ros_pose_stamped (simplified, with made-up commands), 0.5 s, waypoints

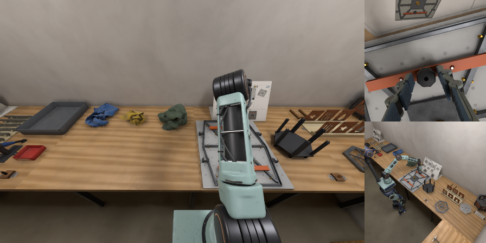R 608 -194 915, 0 1 -100, 2 -100 -1, 49. Base. Camera 3 135 1511, 73 0 -69, 0 -100 0
pose: {position: {x: 0.6076, y: -0.1938, z: 0.9150}, orientation: {x: -1.000, y: -0.010, z: 0.001, w: 0.003}}
gripper: {position: 0.0487}
base: {forward: 0.0000, left: 0.0000, turn_left: 0.000}

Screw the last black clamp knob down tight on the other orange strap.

pose: {position: {x: 0.6073, y: -0.1937, z: 0.9149}, orientation: {x: -0.818, y: -0.575, z: -0.001, w: 0.006}}
base: {forward: 0.0000, left: 0.0002, turn_left: 0.000}
